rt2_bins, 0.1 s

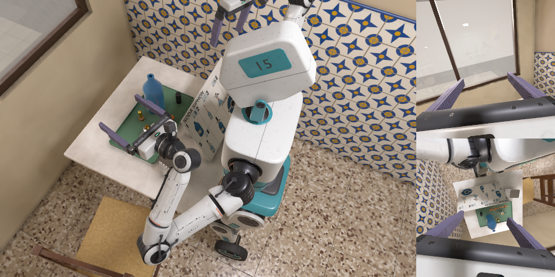R 262 -247 595, 14 8 -99, 42 90 13, 128. L 445 200 613, 94 -33 -7, -33 -94 -4, 128. Base. Camera 46 629 1403, 14 -48 -87, -94 -34 4

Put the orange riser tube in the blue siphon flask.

0 126 117 126 135 126 115 0 128 128 128 128 128 128 0 128 128 128
